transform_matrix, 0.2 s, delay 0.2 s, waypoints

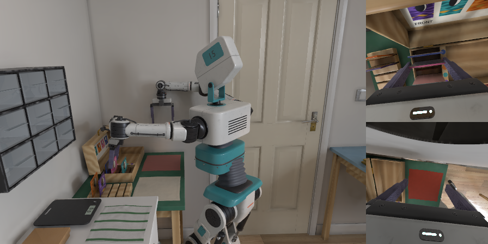R 567 -31 261, 0 0 -100, -72 -69 0, 128. L 541 389 103, 14 15 -98, 72 -70 0, 108. Base. Camera -696 998 700, 69 -67 -27, -70 -71 -3
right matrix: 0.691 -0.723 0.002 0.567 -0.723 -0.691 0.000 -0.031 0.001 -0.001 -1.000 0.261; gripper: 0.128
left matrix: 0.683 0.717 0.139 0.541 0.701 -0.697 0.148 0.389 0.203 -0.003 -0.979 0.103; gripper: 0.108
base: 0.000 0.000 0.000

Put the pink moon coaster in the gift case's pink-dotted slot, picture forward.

right matrix: 0.692 -0.722 0.004 0.567 -0.722 -0.692 0.005 -0.031 -0.001 -0.006 -1.000 0.261
left matrix: 0.681 0.717 0.147 0.541 0.702 -0.697 0.146 0.389 0.207 0.004 -0.978 0.098; gripper: 0.102
base: 0.000 0.000 -0.001
